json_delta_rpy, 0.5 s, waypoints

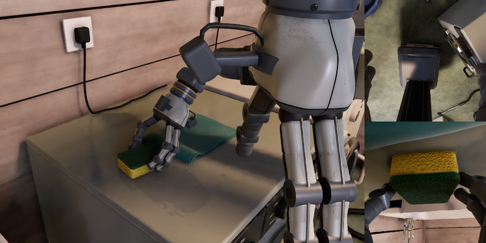R 653 -458 27, 56 31 -77, -49 87 -1, 76, tips 0 -47 146, 12 46 147, -12 46 147. L 557 -50 250, 0 0 -100, 0 -100 0, 126, tips 0 75 145, 12 -74 147, -12 -74 147. Camera 670 155 427, -14 -88 -46, -99 14 3

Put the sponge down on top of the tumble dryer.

{"right": {"position": {"x": -14.7, "y": -8.7, "z": 35.6}, "grip": 0.76, "thumb": {"thumb_x": 0.0, "thumb_y": -10.1, "thumb_z": 0.1}, "index": {"index_x": 0.0, "index_y": 10.0, "index_z": 0.0}, "middle": {"middle_x": 0.0, "middle_y": 9.9, "middle_z": 0.0}}, "left": {"position": {"x": -0.1, "y": 0.0, "z": -0.1}, "rotation": {"roll": 0.0, "pitch": -0.1, "yaw": 0.0}}}
